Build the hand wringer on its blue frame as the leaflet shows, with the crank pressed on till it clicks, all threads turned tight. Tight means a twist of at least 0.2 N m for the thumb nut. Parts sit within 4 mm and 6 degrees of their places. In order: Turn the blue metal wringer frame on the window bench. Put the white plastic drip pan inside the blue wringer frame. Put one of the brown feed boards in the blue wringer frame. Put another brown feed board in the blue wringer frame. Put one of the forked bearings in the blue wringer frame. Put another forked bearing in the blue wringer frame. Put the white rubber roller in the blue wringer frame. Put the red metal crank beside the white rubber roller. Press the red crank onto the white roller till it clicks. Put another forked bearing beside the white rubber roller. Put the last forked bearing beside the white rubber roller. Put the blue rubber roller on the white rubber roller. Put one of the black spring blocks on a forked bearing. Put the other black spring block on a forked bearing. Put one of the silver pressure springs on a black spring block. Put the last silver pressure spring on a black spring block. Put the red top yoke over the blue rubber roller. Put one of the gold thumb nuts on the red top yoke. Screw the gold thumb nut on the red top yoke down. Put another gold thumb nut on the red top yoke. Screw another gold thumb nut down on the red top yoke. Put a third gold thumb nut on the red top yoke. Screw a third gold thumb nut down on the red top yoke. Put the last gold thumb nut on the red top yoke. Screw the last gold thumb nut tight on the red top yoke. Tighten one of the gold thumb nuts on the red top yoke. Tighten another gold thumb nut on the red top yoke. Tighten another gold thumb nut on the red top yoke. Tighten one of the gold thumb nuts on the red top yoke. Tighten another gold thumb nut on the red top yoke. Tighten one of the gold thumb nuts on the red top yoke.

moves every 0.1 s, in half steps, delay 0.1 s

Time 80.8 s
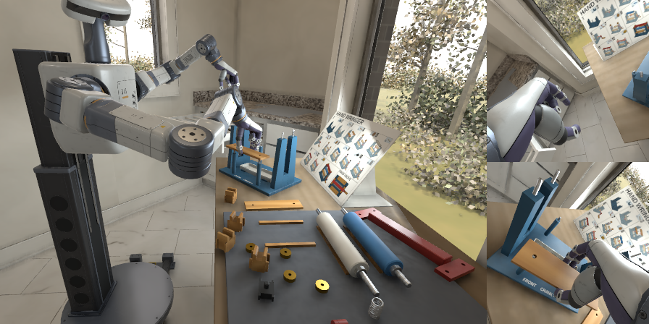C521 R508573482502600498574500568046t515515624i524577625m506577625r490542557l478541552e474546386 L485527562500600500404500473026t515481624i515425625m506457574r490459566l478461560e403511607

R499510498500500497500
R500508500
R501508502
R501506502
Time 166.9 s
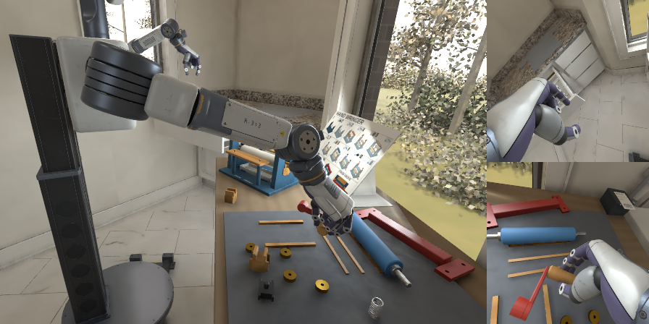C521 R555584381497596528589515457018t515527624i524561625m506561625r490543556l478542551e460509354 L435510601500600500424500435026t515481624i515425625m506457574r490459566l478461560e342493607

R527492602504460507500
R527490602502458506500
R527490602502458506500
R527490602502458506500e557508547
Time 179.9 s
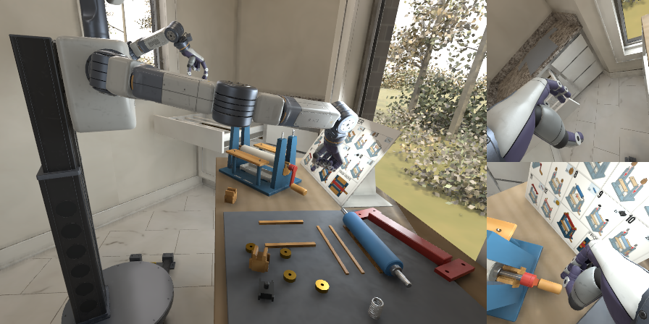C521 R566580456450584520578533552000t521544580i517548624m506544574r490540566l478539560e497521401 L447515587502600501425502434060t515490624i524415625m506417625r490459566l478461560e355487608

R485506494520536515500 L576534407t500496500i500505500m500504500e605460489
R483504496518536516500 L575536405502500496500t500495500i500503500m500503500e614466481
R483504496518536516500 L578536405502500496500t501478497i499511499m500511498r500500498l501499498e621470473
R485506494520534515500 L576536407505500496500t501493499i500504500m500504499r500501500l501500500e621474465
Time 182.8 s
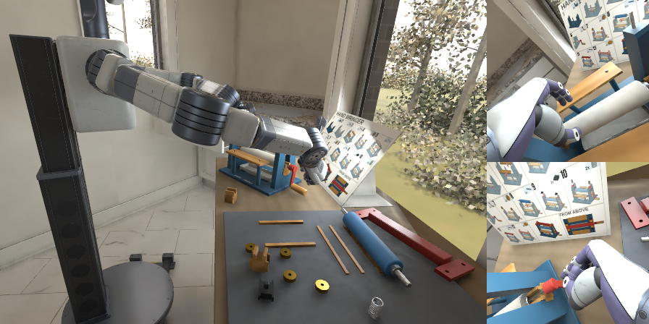C521 R557582456467552579588548505000t521544580i517548624m506544574r490540566l478539560e482524375 L516569502513598511428518433050t515486624i523421625m506421625r490460566l479461560e443520549

R481504521
R484500516 L500502500
R489500512 L500518500
R492500509 L498534501503498500500
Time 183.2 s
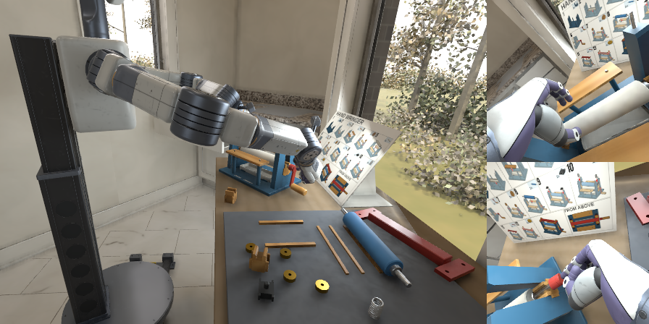C521 R553582459467551579588547505000t521544580i517548624m506544574r490540566l478539560e482523374 L516570503514598511428518433050t515486624i523421625m506421625r490460566l479461560e443521549

R492500509 L498546501e495534494
R492500509i500499500 L500546500e492546494
L500542500
L500536500
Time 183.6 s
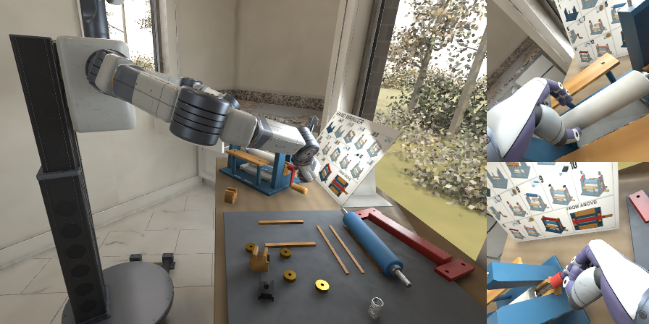C521 R552582461467551579588547505000t521544580i517548624m506544574r490540566l478539560e482523374 L515579503513598513428518433050t515486624i523421625m506421625r490460566l479461560e442528547

R497500503i499500500 L500522500
Ri500501500
hold
hold
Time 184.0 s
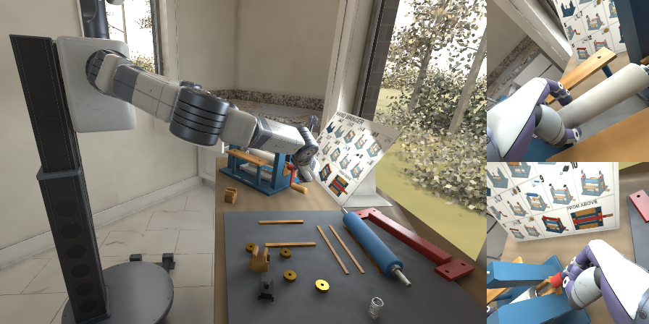C521 R552582461467551579588547505000t521544580i517547624m506544574r490540566l478539560e482523374 L516582503513598513428518433050t515486624i523421625m506421625r490460566l479461560e442530547

Ri499502501 Lt500494500i500505500m500505500
hold
Lt500499500i500505500m500505500
Lt500501500i500504500m500505500
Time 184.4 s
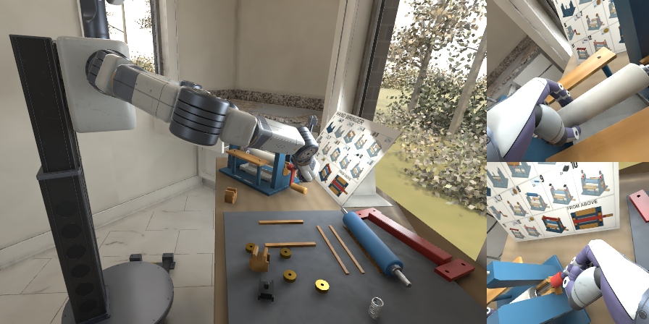C521 R552582461467551579588547505000t521544580i517548625m506544574r490540566l478539560e482523374 L515581502513598513428518433043t515483624i523426625m506426625r490460566l479461560e442530547

Li500504500m500505500
Li500504500m500501500
Lt501489499m500503499r500500499
Lt503468492i499513497m499513495r500500497l500500498
Lt505451481i498523493m499522491l500500497
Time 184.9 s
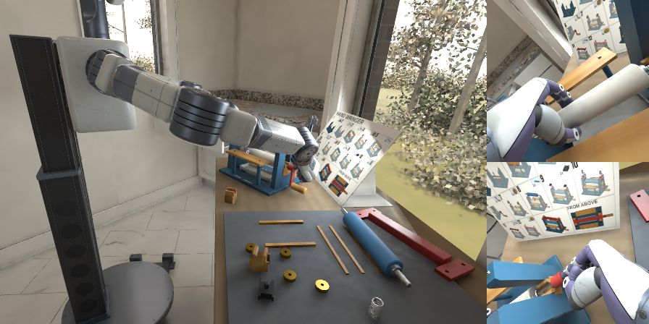C521 R552582461467551579588547506000t521544580i517548625m506544574r490540566l478539560e482523374 L515581503513598513428518433040t515483624i524428625m506428625r490460566l479461559e442530547

Lt506448476i497526490m499525488r500500497
R498502504 L503500497t506447475i496529489m499528488r500500497l501499497
R495500507 L508502494r500500497
R492500509 L511502491r500500497l501499498
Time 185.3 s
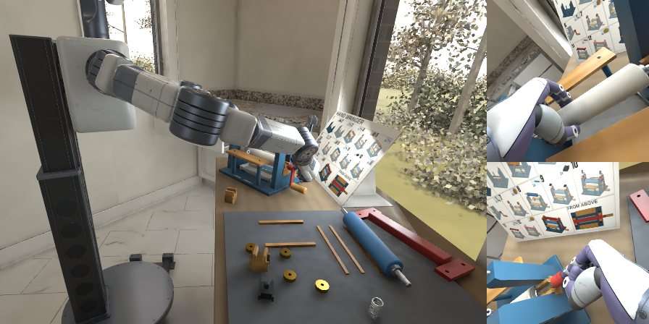C521 R552582461467551579588547505000t521544580i517548625m506544574r490540566l478539560e482523374 L516581502513598513428518433037t513481624i521429625m504429625r490460561l479460555e442530546

R489500512 L510504490t509447474i499528490r500500497l500500498
R489502515500500500500i500499500 L511504488
R487504519 L513506487r500499497l500500498
R485506523i501496499 L514506483
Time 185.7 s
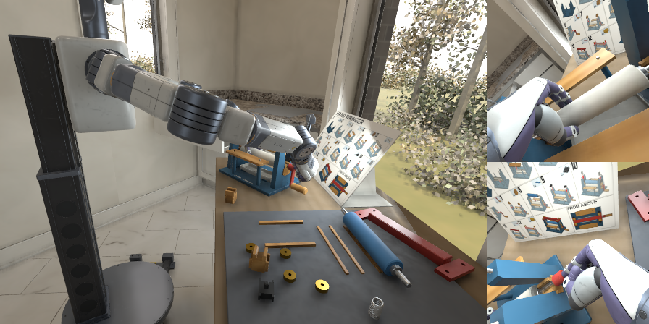C521 R551581461469552580588546504000t521544580i516553626m506544574r490540566l478539560e481523373 L516581502513598514429519432037t512481624i522430625m503430625r490460558l479460553e442530544

R485508525i501495499 L516506482
R483510527 L516508479t510447474r500499499l500499499e499516480
R481510531i501493498 L518508478e498522478
R480512532 L518508478e498520481
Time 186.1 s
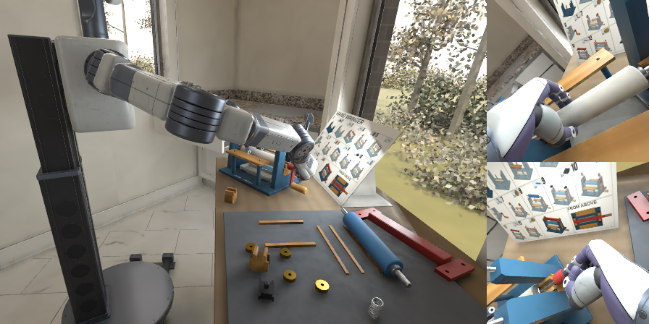C521 R551581461470553580589546503000t521544580i516555626m506544574r490540566l478539560e481522373 L517582501512598514430519431037t509481624i522430625m502429625r490458557l479459552e442532543

Ri501492497 L518508478r499499499l500499499
R486512527i502488496 L513506481
R494512521i502486495 L507506489
R500512513 L502504496
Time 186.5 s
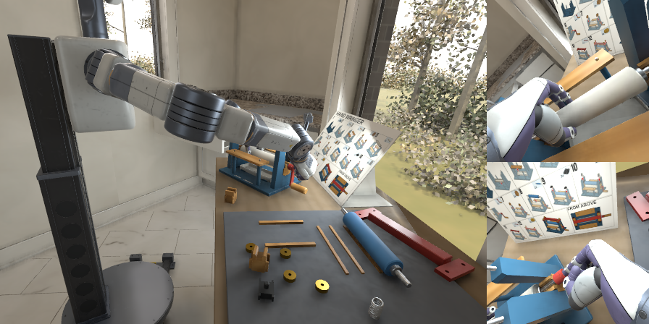C521 R551581461470553580589546503000t521544580i516553626m506544574r490540566l478539560e481522373 L517582501512598514430519431037t507481624i522430625m502429625r490458556l478458551e442533543

R502510506i502487495 L497502500
R504506499i502489496 L494502502
R509502492i502491496 L494500505
R510498490i502492496
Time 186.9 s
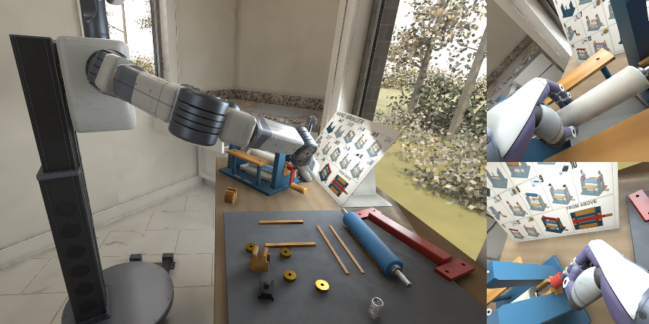C521 R552582460468552579588547505000t521543580i518543623m506544574r490540566l478539560e481523374 L516581502513598513429518432037t511481624i524430625m504429625r490458556l478458551e441533545

R508498491i501494497
Ri499502501
hold
hold
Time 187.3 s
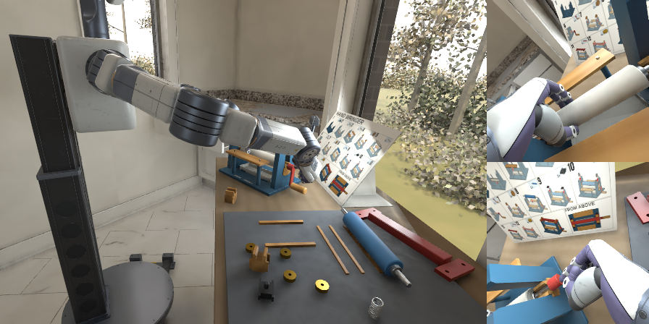C521 R553582459468551579588547505000t521544580i518544623m506544574r490540566l478539560e481524374 L516581502513598513428518433037t512481624i524430625m504429625r490458556l478458551e441533546

R516498484i499503501 Lt503470492i498515496m501514495
R532492466e509496508 Lt499500500i500501500m500501500
R543470454 Lt500502500i500498500m500498500
R541442456 L498498501t500504500i500496500m499496500
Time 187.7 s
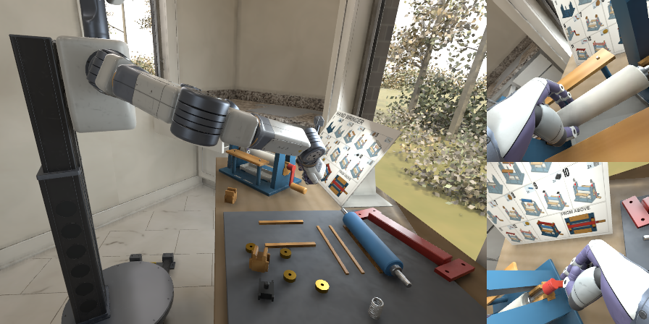C521 R558580454468551579588547505000t521544580i518545624m506544574r490540566l478539560e482523375 L516581502513598513428518433041t512484624i524428626m504428625r490458556l478458551e441533546

R530422467i500502501 L498484501t501508499i500490500m500490500r500501502l500501501
R519414479 L498464501t502506500i499491500m501490500r501503503l501503503
R511428488 L500440500t503501500i499496500m502496500r500502506l500501504
R508448494 L500424500t502497501m502501500r500501504l500501503e509458508
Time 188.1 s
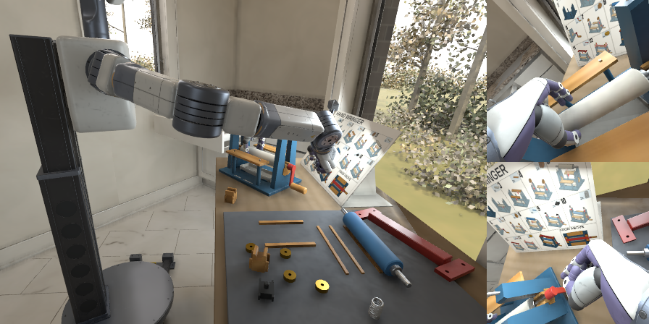C521 R563565449468552579588547505000t521544580i518547624m506544574r490540566l478539560e482519374 L516576502513598513429518433056t514490624i524419626m505418625r490460559l478460553e442531546

R503474497 L500428500r500500503l501500506e508456509
L500440500t501498500i500501500r500500502e508456506
L500468500r500500502e504470505
L500486500t500499500r500500502l500500501
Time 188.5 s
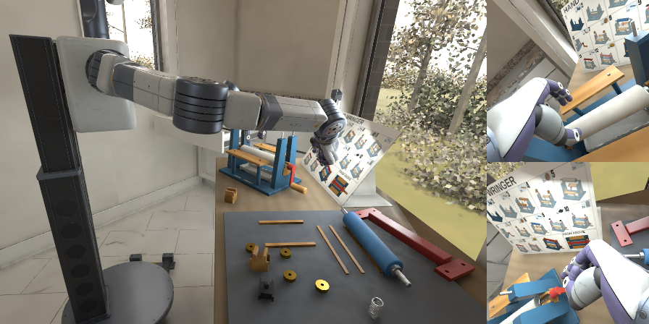C521 R563562449468552579588547505000t521544580i518547624m506544574r490540566l478539560e482518374 L516564502513598513428518433051t515486624i523420626m506420625r490460563l479461559e443523548

Lr500500502
Lr500500502
hold
Lt500501500i500499500
Lt500506501i500492501m500496501r500501505l500501501
Lt500515501i499484501m499487501r499498527l502503513
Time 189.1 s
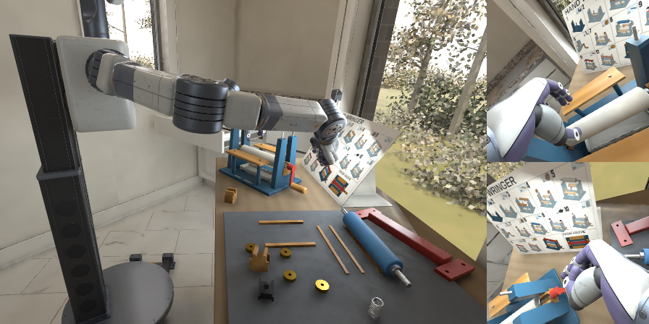C521 R563562449468552579588547505000t521544580i518547624m506544574r490540566l478539560e482518374 L516564502513598513428518433054t515487625i524418626m506420626r490461567l479461559e443522548

Lt500522499i498478499m498479500r497472551l499491538
Lt500520498i498484498m498478499r497439548l493459547
Li498490498r499440527l491438529
Lr500465505l494446505
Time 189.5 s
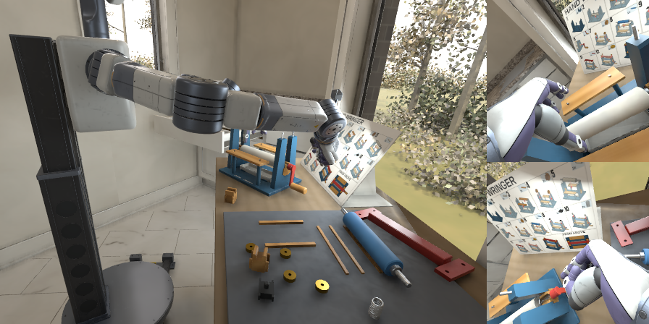C521 R563562449468552579588547505000t521544580i518547624m506544574r490540566l478539560e482518374 L516564502513598513428518433096t515511623i521396625m504395626r487409623l473425610e443522548

Lr500485498l499473494
Li500499500r500492499l501490495
R494492499496498498500 L498500494497504500500t500489501i500516501m500512500r500510499l501507503
R482476500489494493500 L493500479493512501500t500484502r500511500l500506503
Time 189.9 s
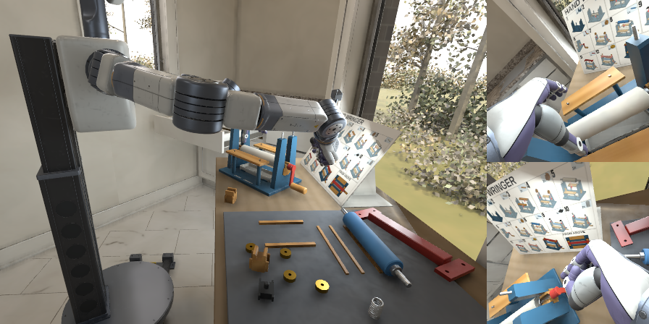C521 R563562449468552579588547505000t521544580i518547624m506544574r490540566l478539560e482517373 L516564502513598512428518433096t515510624i521398625m504396625r488397622l472399604e443523548

R467456501480490485500 L486502465488520502500t500485501i500513500m500512500r500510499
R452438501474486480500 L479502450483528501500t500489500i500511500m500512500r500511500l500508503
R443428503471482477500 L476502439480534501500t500490500i500513500m500512500r500512500l501518503e492504522
R440426503468482477500 L478502435480538501500t500488500i500512500m500512500r500512500e495488522
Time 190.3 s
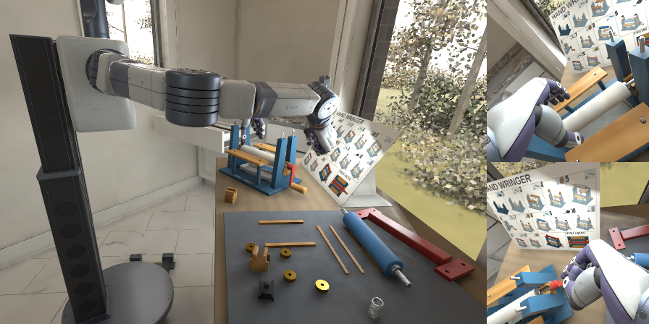C521 R555552449468567567592538506000t521544580i518547624m506544574r490540566l478539560e478512368 L512565493514599500418511444062t515492625i521418625m504414625r488414622l472413609e442524550

R441426504467482475500 L478504435480538501500t500490500i500505500m500511500r500506500l500505500e495492519
R442426501467482475500 L478504435478538502500t500498500i500503500m500505500r500505500l500502500e494506515
R440426503468480477500 L477504434477538503500t500498500m500504500r500504500e493518511
R440426503468480477500 L478504435478538502500t500497500i500503500
